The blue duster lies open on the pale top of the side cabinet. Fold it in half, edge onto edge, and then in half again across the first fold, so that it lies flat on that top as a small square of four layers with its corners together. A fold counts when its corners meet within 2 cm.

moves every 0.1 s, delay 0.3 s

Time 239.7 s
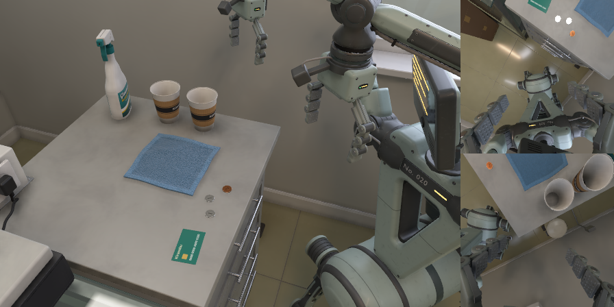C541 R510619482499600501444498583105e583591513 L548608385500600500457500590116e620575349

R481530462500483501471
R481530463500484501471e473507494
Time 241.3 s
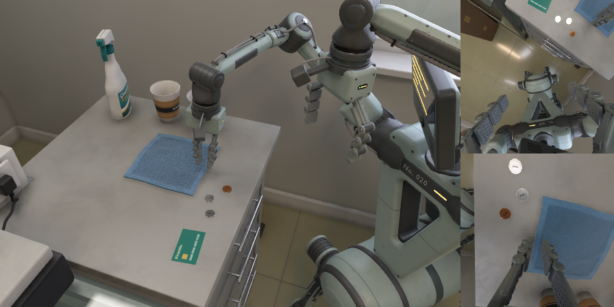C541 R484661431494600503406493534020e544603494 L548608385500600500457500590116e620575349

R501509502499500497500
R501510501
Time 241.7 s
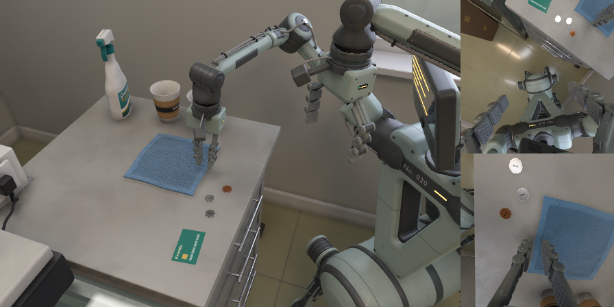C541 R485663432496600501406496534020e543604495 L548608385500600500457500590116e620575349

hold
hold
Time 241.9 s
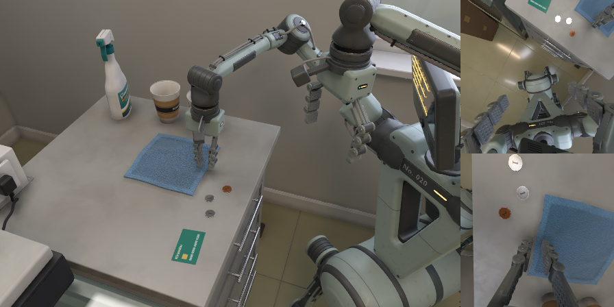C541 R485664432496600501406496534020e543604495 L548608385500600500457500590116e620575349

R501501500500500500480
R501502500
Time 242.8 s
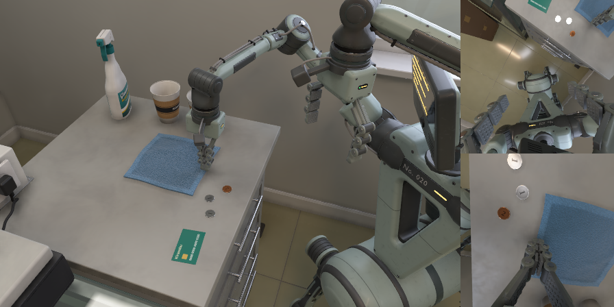C541 R485665432496600501406496534000e543604495 L548608385500600500457500590116e620575349

R500501499500500499500
R499502499
R499504500
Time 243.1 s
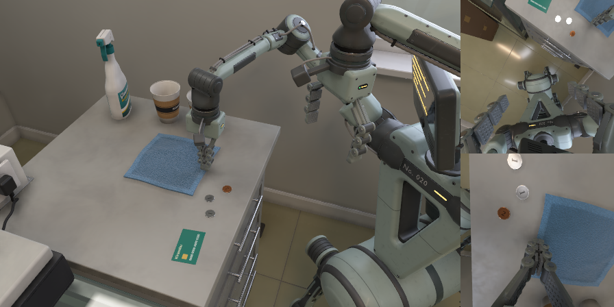C541 R485665432496600501406496534000e543605495 L548608385500600500457500590116e620575349

R500505500
hold
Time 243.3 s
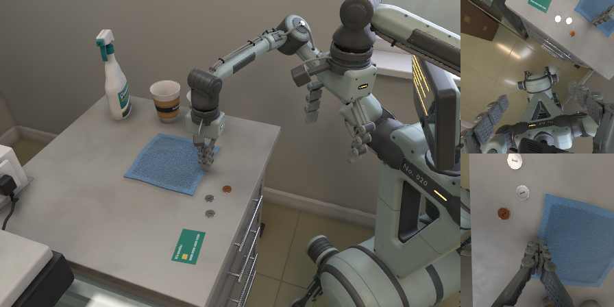C541 R485666432497600501406497534003e542605495 L548608385500600500457500590116e620575349

R500502500
hold
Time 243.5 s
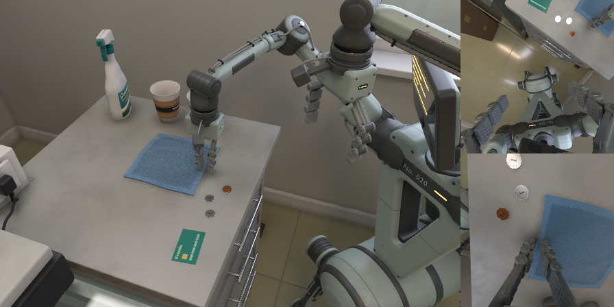C541 R485666432497600501406497534020e542605495 L548608385500600500457500590116e620575349

R500503500
hold
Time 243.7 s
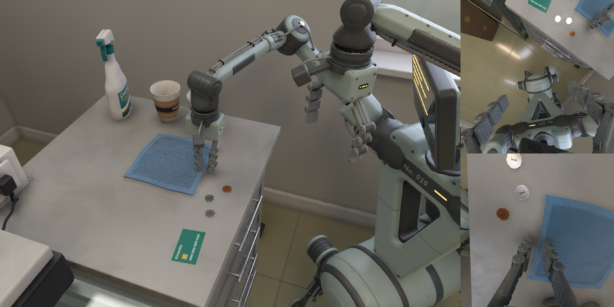C541 R485666432497600501406497534020e542605495 L548608385500600500457500590116e620575349

hold
R500503500499500499480
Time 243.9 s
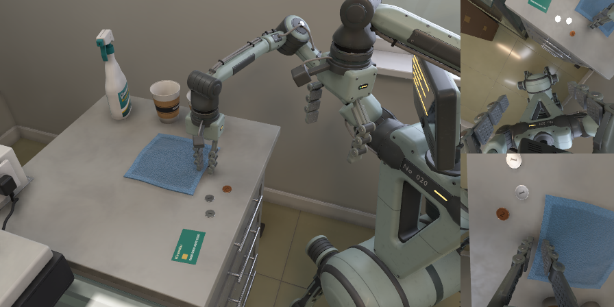C541 R485667432497600501406496534020e542605495 L548608385500600500457500590116e620575349

hold
R500504500
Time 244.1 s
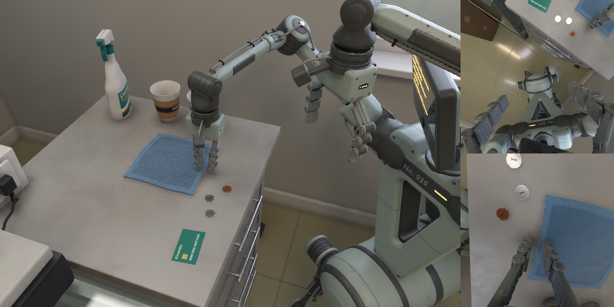C541 R485667432497600502406496534020e542605495 L548608385500600500457500590116e620575349

R500504500500500500500
R500504500
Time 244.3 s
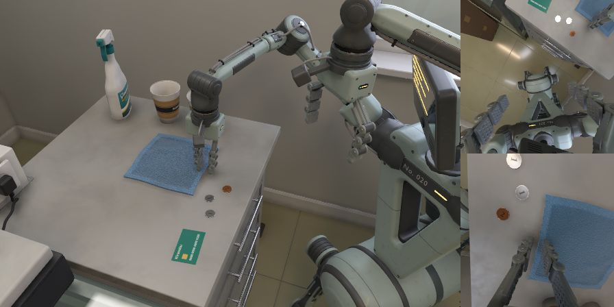C541 R485667432497600501406497534019e542605495 L548608385500600500457500590116e620575349

hold
hold
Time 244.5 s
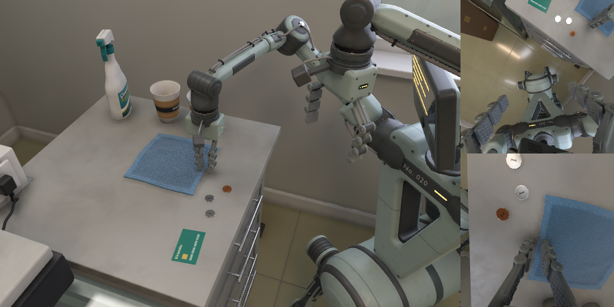C541 R485667432497600501406496534000e542605495 L548608385500600500457500590116e620575349

hold
hold
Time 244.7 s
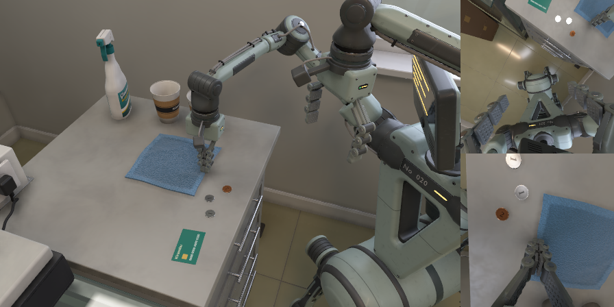C541 R485667432497600501406496534000e542605495 L548608385500600500457500590116e620575349

R500496500
R500493500500500499520
R500494500
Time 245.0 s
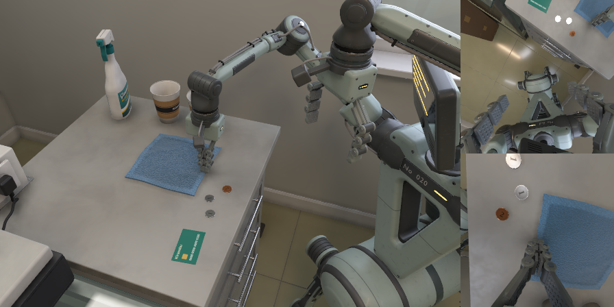C541 R485667432497600501406497534000e542605495 L548608385500600500457500590116e620575349

hold
hold
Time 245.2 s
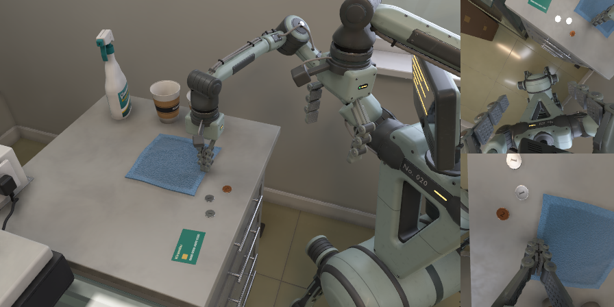C541 R485665432497600501406497534000e543605495 L548608385500600500457500590116e620575349

hold
hold
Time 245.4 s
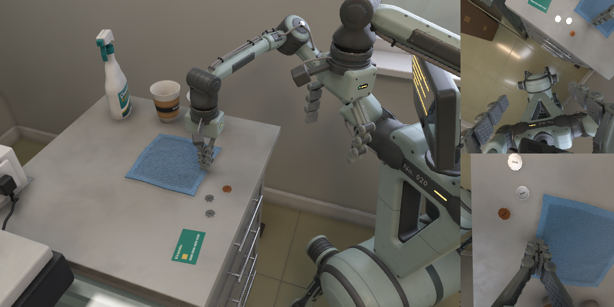C541 R485665432498600501406497534000e543605495 L548608385500600500457500590116e620575349

hold
hold
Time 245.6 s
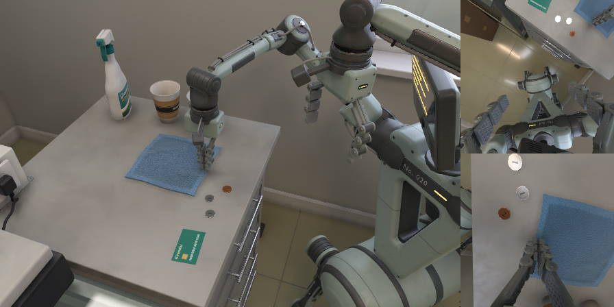C541 R485665432498600501406497534012e543605495 L548608385500600500457500590116e620575349

hold
R501503500
